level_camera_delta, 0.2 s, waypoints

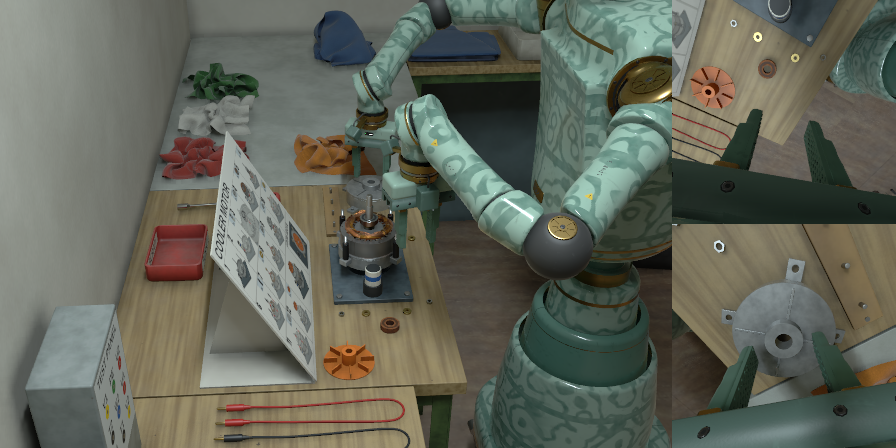R 73 877 1609, 1 100 0, -96 1 28, 54. L 129 750 1150, 0 100 0, 95 0 32, 42. Base. Camera 946, 0 53 85, 100 1 0

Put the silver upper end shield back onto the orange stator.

R500515500500501500500 B500500500
